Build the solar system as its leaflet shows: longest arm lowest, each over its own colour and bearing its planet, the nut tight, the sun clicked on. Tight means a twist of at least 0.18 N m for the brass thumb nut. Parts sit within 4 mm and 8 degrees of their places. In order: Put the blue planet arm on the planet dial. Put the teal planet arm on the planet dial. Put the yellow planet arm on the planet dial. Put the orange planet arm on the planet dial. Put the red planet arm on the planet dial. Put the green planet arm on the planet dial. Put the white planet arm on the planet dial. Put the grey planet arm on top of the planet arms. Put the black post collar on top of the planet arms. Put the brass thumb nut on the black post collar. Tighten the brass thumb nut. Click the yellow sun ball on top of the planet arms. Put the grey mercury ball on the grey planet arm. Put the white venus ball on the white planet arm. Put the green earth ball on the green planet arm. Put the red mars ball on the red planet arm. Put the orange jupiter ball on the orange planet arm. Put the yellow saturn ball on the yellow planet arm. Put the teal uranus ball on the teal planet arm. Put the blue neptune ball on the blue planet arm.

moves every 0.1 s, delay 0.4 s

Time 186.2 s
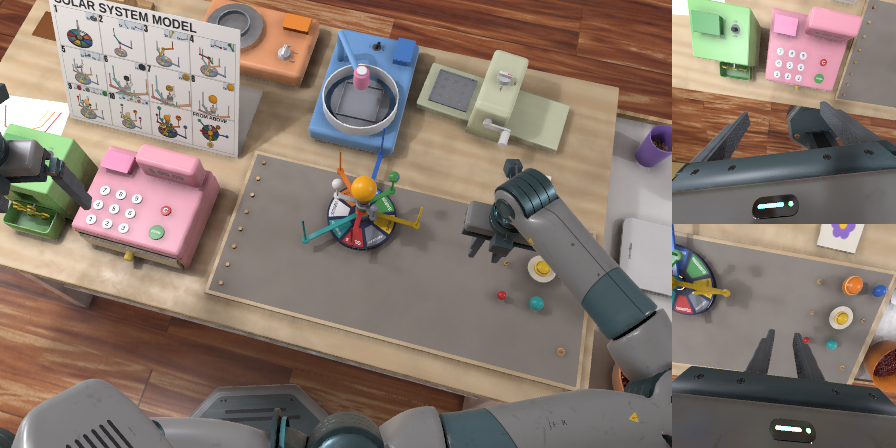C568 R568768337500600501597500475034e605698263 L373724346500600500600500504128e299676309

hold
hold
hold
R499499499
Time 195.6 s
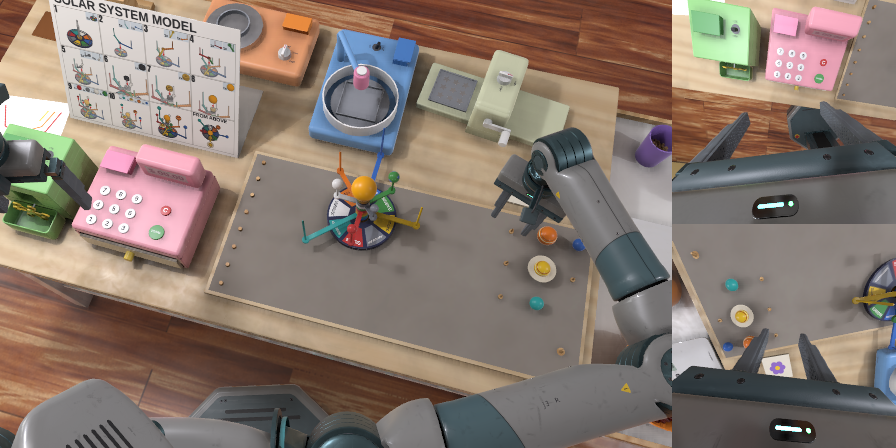C568 R583765355499600500418499557055e603696273 L373724346500600500600500504128e299676309

R516511501
R506504501501499499500
hold
hold
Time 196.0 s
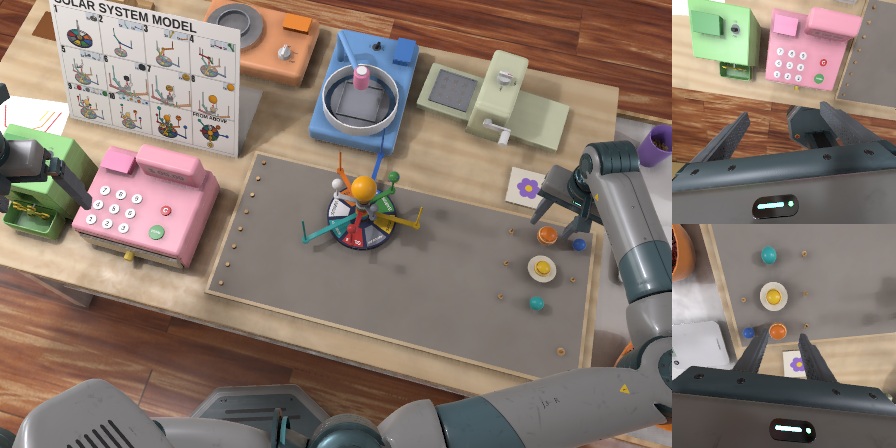C568 R604775356499600499412499547055e603698271 L373724346500600500600500504128e299676309

hold
hold
hold
R498498500
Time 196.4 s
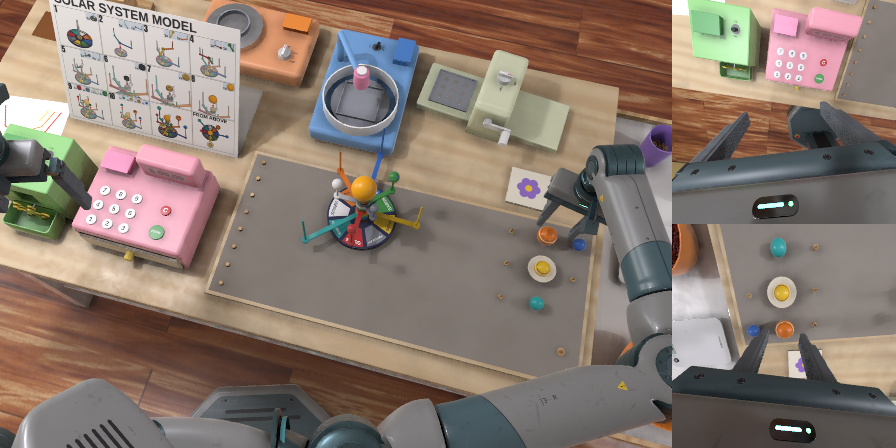C568 R606777357500600500411500546055e603698272 L373724346500600500600500504128e299676309

hold
hold
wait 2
R499506500500494500500
R499514501500489500500
